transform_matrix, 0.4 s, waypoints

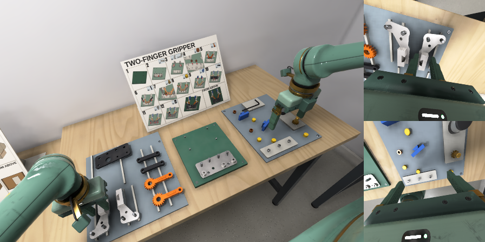R 418 -266 101, 0 1 -100, -2 -100 -1, 110. L 425 382 48, 1 0 -100, 1 100 0, 28. Base. Camera 161 178 556, 67 -20 -72, -39 -92 -10
right matrix: 1.000 -0.017 0.003 0.418 -0.017 -1.000 0.006 -0.266 0.002 -0.006 -1.000 0.101; gripper: 0.110
left matrix: -1.000 0.013 0.007 0.425 0.013 1.000 0.000 0.382 -0.007 0.000 -1.000 0.048; gripper: 0.028
base: 0.000 0.000 0.000

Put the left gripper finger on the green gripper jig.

right matrix: 1.000 -0.017 0.002 0.418 -0.017 -1.000 0.006 -0.266 0.002 -0.006 -1.000 0.101
left matrix: -1.000 0.020 0.007 0.425 0.020 1.000 -0.001 0.382 -0.007 -0.001 -1.000 0.033
